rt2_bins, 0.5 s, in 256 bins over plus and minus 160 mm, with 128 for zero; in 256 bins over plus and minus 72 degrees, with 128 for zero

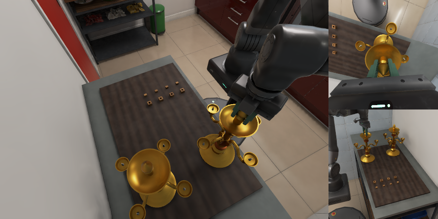R 408 347 1173, 0 0 -100, -39 92 0, 27. Base. Camera 686 476 1581, -18 -51 -84, -92 40 -4

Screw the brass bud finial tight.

0 128 127 128 128 128 27 255 128 128 128
